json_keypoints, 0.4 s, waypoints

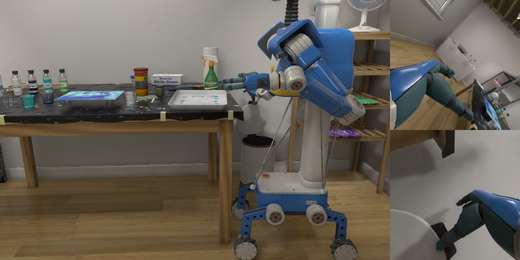R 156 -787 641, 14 -75 -65, 56 -48 67, 71, tips 15 -12 123, 15 105 124, 6 43 75. L 347 463 963, 78 -62 -3, -61 -78 14, 96, tips 15 12 123, 21 -106 124, 4 -106 125. Base. Camera 408 1709 1149, 6 -95 -29, -100 -6 -1
{"right": {"points": [138.9, -697.4, 719.5, 129.9, -765.1, 610.8, 181.3, -808.9, 672.1], "thumb": [15.5, -11.9, 123.1], "index": [15.2, 105.4, 123.7], "middle": [6.2, 43.2, 74.5]}, "left": {"points": [253.1, 538.2, 966.3, 311.3, 418.4, 970.9, 382.5, 508.4, 954.3], "thumb": [15.2, 11.9, 123.1], "index": [21.2, -105.6, 124.3], "middle": [4.1, -106.2, 125.3]}, "base": [0.0, 0.0, 0.000]}

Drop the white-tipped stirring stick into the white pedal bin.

{"right": {"points": [138.6, -693.7, 729.7, 130.2, -764.7, 623.1, 182.4, -805.7, 685.0], "thumb": [15.5, -11.7, 123.3], "index": [15.5, 105.7, 124.2], "middle": [6.1, 43.1, 74.3]}, "left": {"points": [253.2, 537.9, 966.2, 311.4, 418.1, 971.0, 382.6, 508.2, 954.4]}, "base": [0.1, 0.1, 0.000]}
